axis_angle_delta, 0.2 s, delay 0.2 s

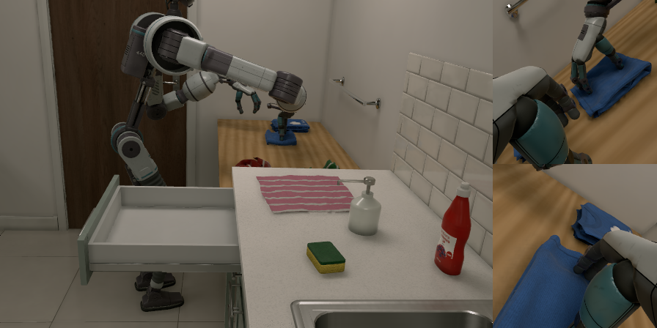R 693 40 833, 1 3 -100, 44 90 3, 102, tips 21 -4 154, 30 118 155, 6 118 155. L 573 238 928, 12 -9 -99, -81 56 -15, 55, tips 22 -20 153, 30 -96 155, 5 -96 155. Base. Camera -419 -2109 1503, 37 87 -33, 93 -38 5

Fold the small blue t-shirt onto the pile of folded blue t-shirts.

right position: -0.6 -0.9 -0.1; rotation: -0.01 0.01 -1.00 8.8; gripper: 10.2; thumb: 0.0 0.0 -0.1; index: 0.0 0.0 0.0; middle: 0.0 0.0 0.0
left position: 0.0 0.0 0.0; gripper: 5.5; thumb: 0.0 0.0 0.0; index: 0.0 0.0 0.0; middle: 0.0 0.0 0.0
base: 0.0 0.0 0.0
